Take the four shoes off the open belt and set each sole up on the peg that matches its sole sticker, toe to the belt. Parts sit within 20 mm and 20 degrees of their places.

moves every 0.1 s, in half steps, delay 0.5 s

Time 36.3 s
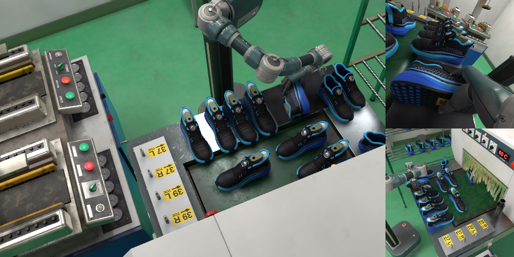C558 R576918550492596474401491494075t514502626i520596627m504588626r488593621l472597606e540845529

Rt504529498i500487501r500499500l501495502
R500492502498500500500
R500488502498500496500e504490500
R498486500499502492500e495480490
R496480500501504486500t503530498i501486501r500499500l499501500e490466483
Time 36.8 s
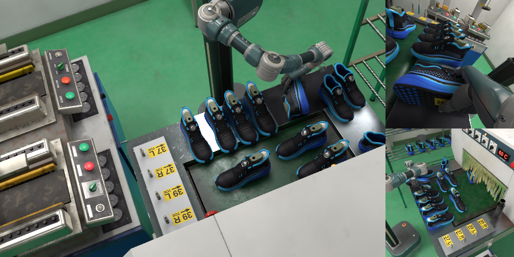C558 R576914550493596474401491494072t515504627i520594627m504588626r488590621l471596606e540841527

R496476500500504480500e482464475
R496472500502504476500e477468472
R496470498502506472500m501489499l499498501e465474465
R496468498501508468500e459476463
R496468498501508466500e455476464
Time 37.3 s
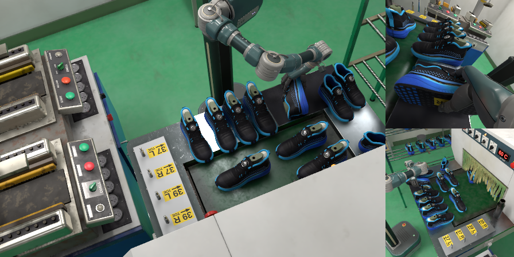C558 R576913549497597475400495495071t515504626i520594627m503588626r488590621l473592608e540839527

R496470500501506466500t502527497i501484500m501486498l500497501e455476466
R494472501501506468500l500499500
R496472500502506472500
R498474502502504476500
R498480502500502482500t500525498m501485498l499502500
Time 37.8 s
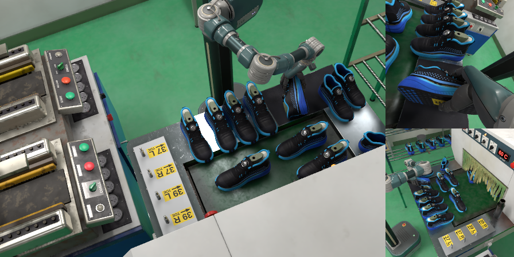C558 R576907548524594476403525501070t516507627i520595627m503589626r488589621l471592608e529830516

R496482502499502486500
R498486502497502492500
Rl500498501
hold
Rt498525497
